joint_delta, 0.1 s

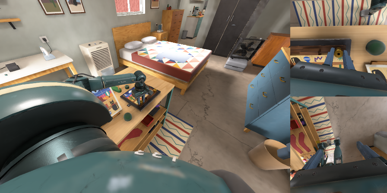R joints 113 58 -94 123 -71 97 -114, 356 -216 319, 0 0 -100, 0 -100 0, 110. L joints 43 62 -55 92 -110 83 -79, 447 383 55, 0 -1 -100, -97 25 0, 27. Torso joints 421. Base. Head 39 44. Camera 93 52 573, 56 46 -69, 64 -77 0

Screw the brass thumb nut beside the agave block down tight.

R500500500501500500501500 L515509475504506489200473 B500500500
